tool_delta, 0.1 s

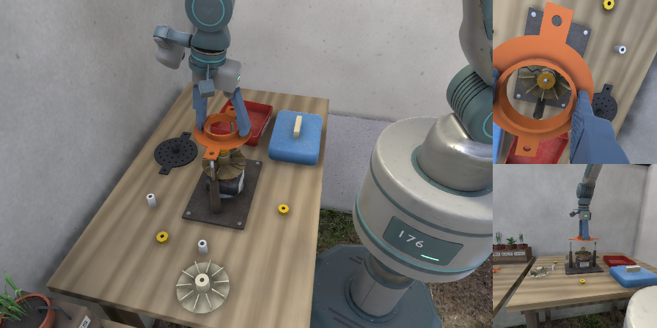R -89 415 559, -14 99 3, -96 -14 22, 79. Base. Camera 620, 0 69 72, 100 0 0

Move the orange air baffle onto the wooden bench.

R524483489500500500491 B500500500
